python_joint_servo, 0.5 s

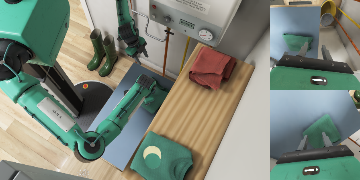R joints 68 30 -96 96 71 -74 35, 539 -94 1005, -3 5 -100, -56 83 6, 50. L joints 36 40 -67 122 31 -82 41, 481 123 1037, 37 -14 -92, 50 87 7, 50. Torso joints 888. Base. Camera 645 -533 2142, -14 38 -91, 98 21 -6
right.servo_j([1.184, 0.526, -1.670, 1.679, 1.239, -1.286, 0.609])
right.gripper.move(0.050)
left.servo_j([0.634, 0.706, -1.165, 2.135, 0.538, -1.425, 0.707])
left.gripper.move(0.050)
torso.move(0.888)
base.move(0.000, 0.000, 0.000)

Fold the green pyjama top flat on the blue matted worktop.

right.servo_j([1.142, 0.557, -1.639, 1.707, 1.204, -1.254, 0.956])
left.servo_j([0.626, 0.729, -1.161, 2.159, 0.541, -1.425, 0.710])
